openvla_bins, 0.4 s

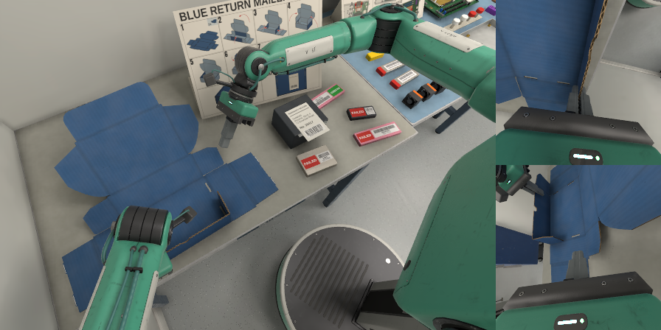R -62 -59 700, -35 87 35, -55 -50 67, 0. L -214 222 593, -23 56 79, 55 75 -37, 3. Base. Camera 690, 2 -45 -89

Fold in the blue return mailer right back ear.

113 117 157 121 135 132 0 128 128 128 128 128 128 0 128 128 128
